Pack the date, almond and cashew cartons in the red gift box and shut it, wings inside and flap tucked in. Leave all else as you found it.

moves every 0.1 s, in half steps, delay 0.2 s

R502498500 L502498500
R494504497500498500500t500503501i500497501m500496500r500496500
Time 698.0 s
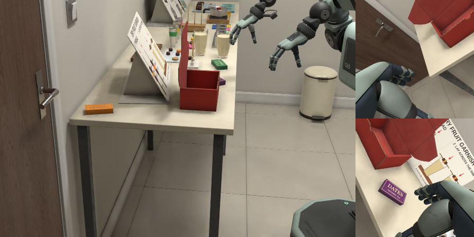C524 R569630752500600500403500478080t513490603i518589604m503590605r489590602e633551720 L590620641500600499597501523081t513510603i518411604m503411605r489410602e658556601

R479514491500494500500t500507501i500493501m500493500r500493500
R458528485500490500500t500510501i500490501m500490500r500490500 L502500500
R439540480500486502500t500506500i500495500m500495500r500495500
R430550477500482502500t500504500i500496500m500495500r500495500
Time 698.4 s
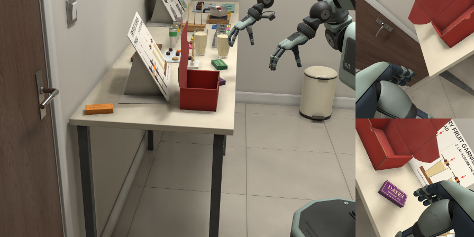C524 R566633751501600500403501475077t513494604i518584606m503585605r490585602e631552720 L590620641500600499597501523081t513510603i518411604m503411605r489410602e658556601

R428552475500480502500t500506501i500497500m500498500
R429552477498480502500t501519501i500489501m500494500
R432552476498482502500t500501500i500501500m500499500
R445548481500486500500t500509500i500495500m500496500
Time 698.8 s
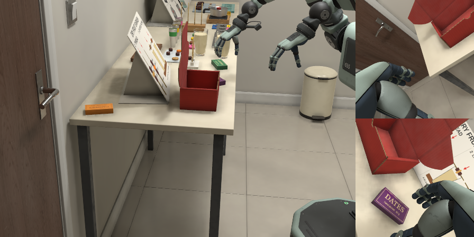C524 R551643746500600501407500462064t513502605i518577606m503579605r490579602e619558725 L590620641500600499597500523081t513510603i518411604m503411605r489410602e658556601

R460538485500492500500t499491499i500504499m500501500
R479524491500496502500
hold
Ri500502500
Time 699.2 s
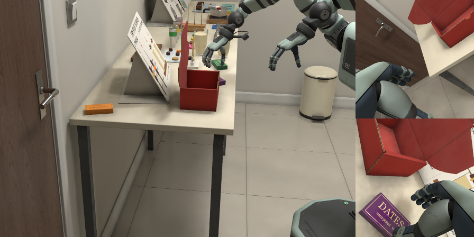C524 R540653743501600500411501454056t513507605i518575606m503576605r490578602e609568730 L590620641500600499597500523081t513510603i518411604m503411605r489410602e658556601

hold
hold
hold
hold
hold
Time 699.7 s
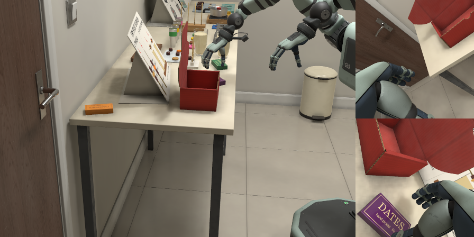C524 R540654743500600500411500454063t512501605i518578605m503577605r490578602e608569730 L590620641500600499597501523081t513510603i518411604m503411605r489410602e658556601

R504496499
hold
hold
R502502500
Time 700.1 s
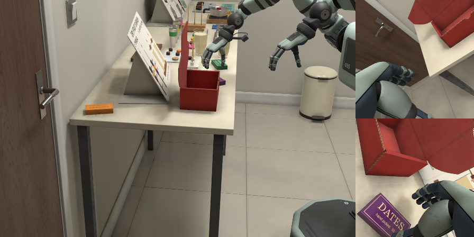C524 R540654743500600500411500454063t512501605i518578605m503577605r490578602e608568730 L590620641500600499597500523081t513510603i518411604m503411605r489410602e658556601

R504518499
R504534499
R504548499
R504552499t501501500i500498500m500498500r500498500
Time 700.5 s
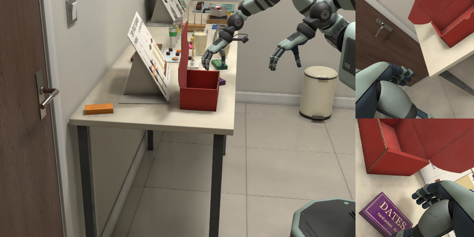C524 R540656743500600500411500454063t512501605i518578605m503577605r490578602e607569730 L590620641500600499597500523081t513510603i518411604m503411605r489410602e658556601

R504548498t501504500i500495500m500495500r500495500
R504538499t500508500i500492500m500491500r500492500e481528496
R502522500t500510500i500490500m500490500r500490500
Rt500511500i500489500m500489500r500489500
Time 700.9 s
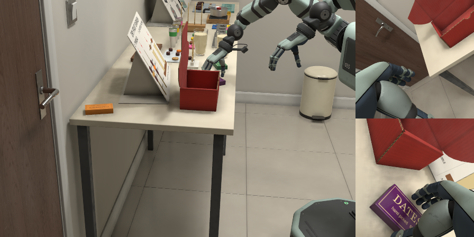C524 R540667743500600500411500454058t513503605i518575605m503574605r490575602e604574730 L590620641500600499597500523081t513510603i518411604m503411605r489410602e658556601

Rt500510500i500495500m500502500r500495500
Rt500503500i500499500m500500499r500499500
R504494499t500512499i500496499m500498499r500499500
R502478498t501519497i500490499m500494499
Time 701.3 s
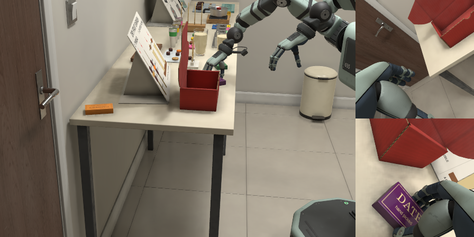C524 R540669743500600500411500454047t513508605i518567606m503568606r489567602e602576730 L590620641500600499597500523081t513510603i518411604m503411605r489410602e658556601

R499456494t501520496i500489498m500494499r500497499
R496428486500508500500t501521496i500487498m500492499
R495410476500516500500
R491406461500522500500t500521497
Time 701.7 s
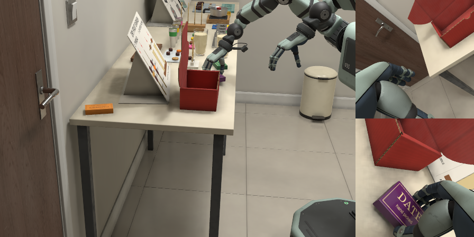C524 R540663742500600500411500454045t513510605i518568605m503568605r489568602e604574729 L590620642500600499597500523081t513510603i518411604m503411605r489410602e658556601

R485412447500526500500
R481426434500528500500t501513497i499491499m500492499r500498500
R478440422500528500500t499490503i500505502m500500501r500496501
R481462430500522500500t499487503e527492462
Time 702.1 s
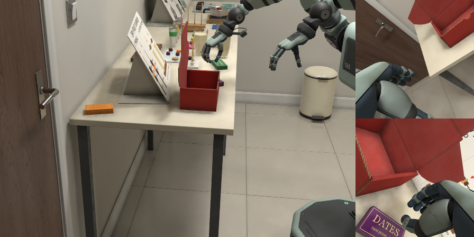C524 R537644733500600500405500470016t513529602i518555603m503560604r489565601e613565721 L591620641500600499597500523081t513510603i518411604m503411605r489410602e658556601

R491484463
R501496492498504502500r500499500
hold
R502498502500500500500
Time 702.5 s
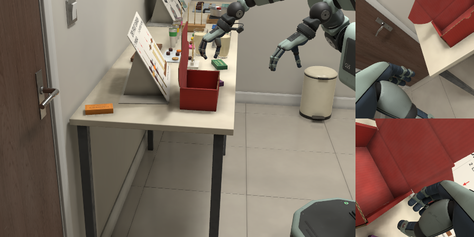C524 R533638722500600500402500482028t512519604i518560605m503560605r489561602e619563712 L590620641500600499597500523081t513510603i518411604m503411605r489410602e658556601

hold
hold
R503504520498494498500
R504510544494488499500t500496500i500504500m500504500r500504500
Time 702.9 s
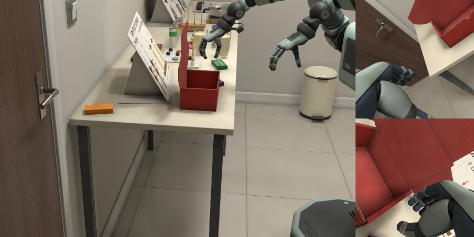C524 R533638722500600500402500483030t512518604i518561605m503561605r489561602e619562712 L590620641500600499597500523081t513510603i518411604m503411605r489410602e658556601

R504520566490480497500t500493500i500507500m500507500r500507500
R506532578485474496500t500490500i500510500m500510500r500510500
R508546578485472494500t500489500i500511500m500511500r500511500
R510554565485472494500t500489500i500511500m500511500r500511500
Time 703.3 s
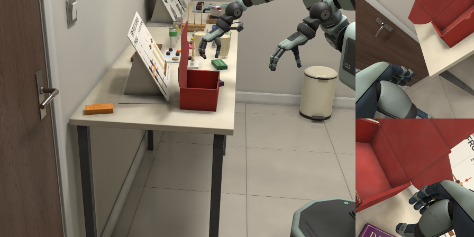C524 R534641732502600495404500472039t512514604i518565606m503565605r489566602e615563721 L590620641500600499597500523081t513510603i518411604m503411605r489410602e658556601

R510552543487478496500
R509544521492484497500
R507524505
hold
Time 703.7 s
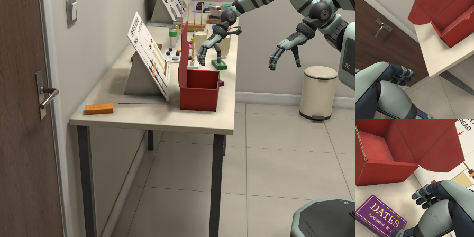C524 R535652743508599485410500456062t512502605i518577606m503577605r489578602e607570741 L590620642500600499597500523081t513510603i518411604m503411605r489410602e658556601

R504498498
hold
R502500498
R503512492502500504500
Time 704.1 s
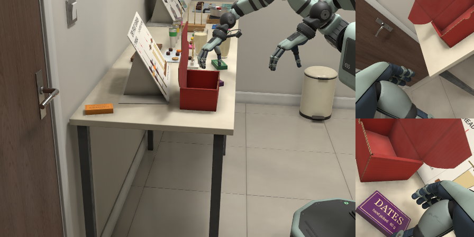C524 R536654744508598485411500454064t512501605i518578606m503578605r489578602e605572744 L590620641500600499597500523081t513510603i518411604m503411605r489410602e658556601

R508526483509500505500
R511546474515498508500
R513558472519498510500t500502500i500499500m500498500r500499500
R509554479517500510500t500505500i500496500m500495500r500495500
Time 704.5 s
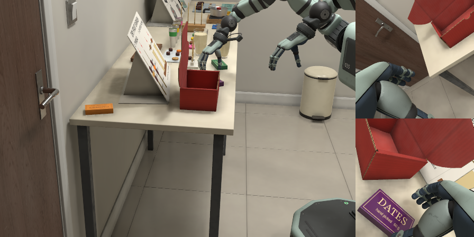C524 R537658742506599489411500454064t512501605i518578606m503578605r489578602e605572741 L590620642500600499597500523081t513510603i518411604m503411605r489410602e658556601

R507540489511500507500t500509500i500492500m500491500r500492500
R503520496504500503500t500511500i500490500m500489500r500490500
R502506500502500502500t500511500i500489500m500489500r500489500
Rt500499500i500493500m500499500r500493500
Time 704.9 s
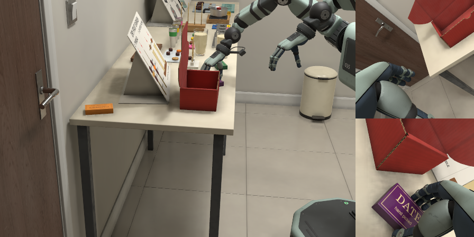C524 R538669738500600499412500453052t512507605i518572606m503571605r489572602e603575731 L590620641500600499597500523081t513510603i518411604m503411605r489410602e658556601

Rt500507500i500499500m500500499r500499500
R504496499t501517498i500497499m500499499r500499499
R502478500t501524496i500494499m500496499r500498499
R502456500t501521497i500491499m500495499r500498499
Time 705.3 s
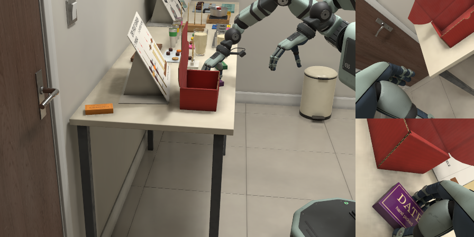C524 R538669739500600500412500453047t513507605i518567606m503568605r489566603e603576731 L590620641500600499597500523081t513510603i518411604m503411605r489410602e658556601

R501428494500506500500t500521496i500487498m500491499
R500408486500512500500
R495400474500518500500r501497500e542458464
R491406461500524500500i499488499
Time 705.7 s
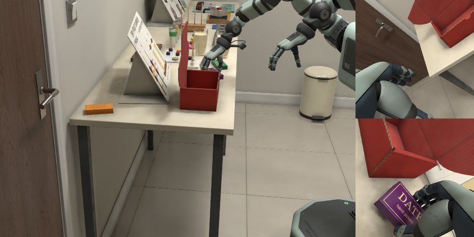C524 R537658738500600500410500455044t513511605i518568605m503568605r489568602e606571730 L590620642500600499597500523081t513510603i518411604m503411605r489410602e658556601

R486420441500528500500
R484434425500528500500
R481452414500530500500
R478470406500530502500e522504449
